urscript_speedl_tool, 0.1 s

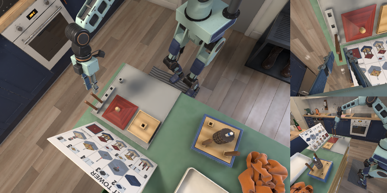R -352 682 323, -20 93 -32, 85 0 -53, 33. Base. Camera 879, -12 93 36, 99 13 0

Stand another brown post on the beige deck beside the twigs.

speedl(in_tool([0.000, 0.000, 0.000, 0.00, 0.00, 0.00]), a=5)
rq_move(194)
set_base([0.000, 0.000, 0.00])
